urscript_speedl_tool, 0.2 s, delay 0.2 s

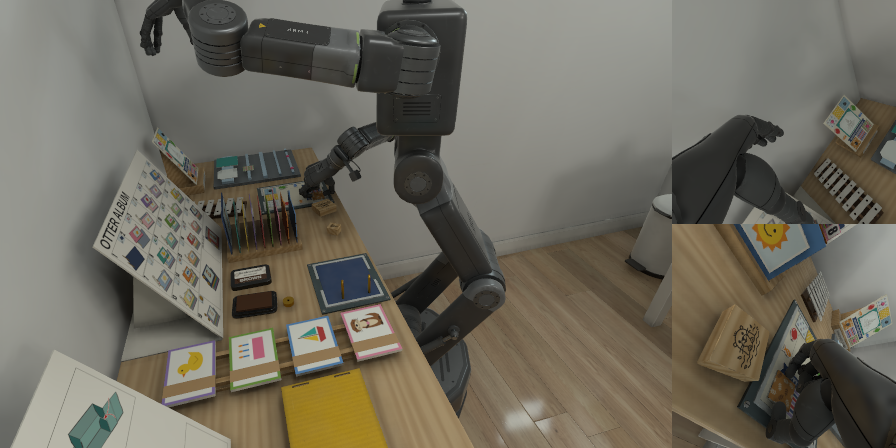R -89 612 1119, -10 93 36, -97 -1 -24, 20, tips 17 22 107, 17 70 108, 6 45 66, -10 41 58, -22 41 53. L -396 151 1054, 0 100 5, 98 1 -19, 96, tips 15 12 123, 21 -106 124, 4 -106 125, -13 -107 122, -28 -104 102. Base. Camera 1419, -3 54 84, 100 5 0

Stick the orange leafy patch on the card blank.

speedl(in_tool([0.000, 0.000, 0.000, 0.00, 0.00, 0.00]), a=5) # right
rq_move(196) # right
set_thumb([0.002, -0.013, 0.001]) # right
set_index([-0.001, 0.017, 0.002]) # right
set_middle([0.000, 0.000, 0.000]) # right
set_ring([0.000, 0.000, 0.000]) # right
set_little([0.000, 0.000, 0.000]) # right
speedl(in_tool([0.000, 0.000, 0.000, 0.00, 0.00, 0.00]), a=5) # left
rq_move(0) # left
set_thumb([0.000, 0.000, 0.000]) # left
set_index([0.000, 0.000, 0.000]) # left
set_middle([0.000, 0.000, 0.000]) # left
set_ring([0.000, 0.000, 0.000]) # left
set_little([0.000, 0.000, 0.000]) # left
set_base([0.000, 0.000, 0.00])
